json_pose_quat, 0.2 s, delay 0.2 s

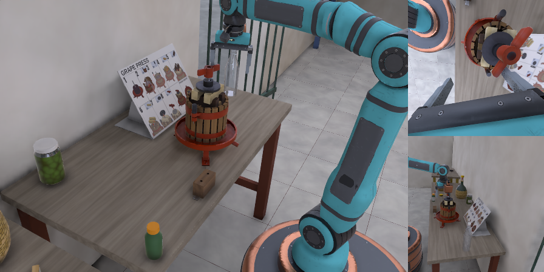R 549 -13 308, 1 0 -100, 78 63 1, 110. Camera -298 899 837, 61 -58 -55, -67 -74 4
{"arm": {"position": [0.549, -0.013, 0.308], "rotation": [0.002, 0.431, 0.902, 0.003], "gripper": 0.110}}

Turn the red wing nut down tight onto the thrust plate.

{"arm": {"position": [0.502, 0.016, 0.307], "rotation": [0.000, 0.371, 0.929, 0.001]}}
